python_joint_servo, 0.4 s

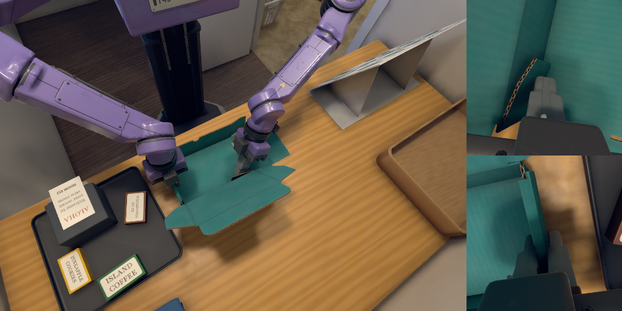R joints 114 40 38 107 -73 -57 75, 492 -223 43, 11 -3 -99, 1 -100 3, 13. L joints 80 24 76 91 -99 -50 -1, 542 -33 38, 30 -41 -86, -95 -7 -30, 0. Torso joints 767. Base. Camera 748 -216 713, -35 25 -90, 46 89 7
right.servo_j([1.985, 0.691, 0.664, 1.862, -1.273, -1.000, 1.312])
right.gripper.move(0.013)
left.servo_j([1.391, 0.420, 1.323, 1.581, -1.724, -0.868, -0.017])
left.gripper.move(0.000)
torso.move(0.767)
base.move(0.000, 0.000, 0.000)

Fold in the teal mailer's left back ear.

right.servo_j([1.977, 0.683, 0.662, 1.854, -1.275, -0.998, 1.319])
right.gripper.move(0.009)
left.servo_j([1.394, 0.671, 1.313, 1.796, -1.662, -0.806, -0.135])
torso.move(0.766)
